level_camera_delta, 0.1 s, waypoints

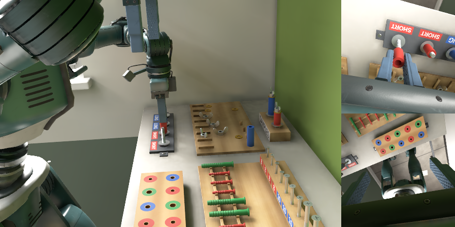R -50 104 650, 0 100 0, -18 0 -98, 110. L -50 384 987, 0 100 0, 0 0 100, 19. Base. Camera 1333, -3 36 93, 100 7 0

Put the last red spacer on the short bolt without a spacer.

R500500500 L497507500499499500481
